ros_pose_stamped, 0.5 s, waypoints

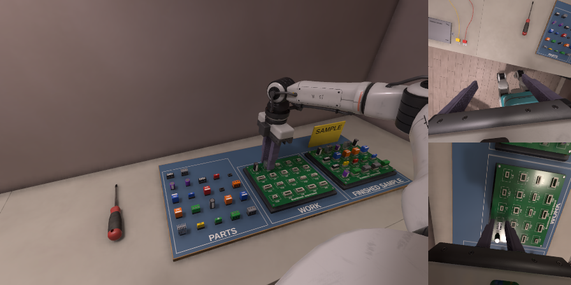R 418 -569 59, 0 0 -100, -91 41 0, 30. L 349 130 397, 0 0 -100, 0 -100 0, 128. Base. Head -42 34. Camera 135 -60 522, 61 -56 -57, -68 -74 0
right_pose: {position: {x: 0.4178, y: -0.5686, z: 0.0593}, orientation: {x: -0.542, y: 0.840, z: -0.001, w: 0.000}}
right_gripper: {position: 0.0297}
left_pose: {position: {x: 0.3495, y: 0.1298, z: 0.3967}, orientation: {x: 1.000, y: 0.000, z: 0.000, w: 0.000}}
left_gripper: {position: 0.1280}
base: {forward: 0.0000, left: 0.0000, turn_left: 0.000}
head: {pan: -0.741, tilt: 0.601}

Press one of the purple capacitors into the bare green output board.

right_pose: {position: {x: 0.4245, y: -0.5555, z: 0.0885}, orientation: {x: -0.542, y: 0.840, z: -0.001, w: 0.000}}
left_pose: {position: {x: 0.3494, y: 0.1299, z: 0.3965}, orientation: {x: 1.000, y: 0.000, z: 0.000, w: 0.000}}
head: {pan: -0.740, tilt: 0.601}
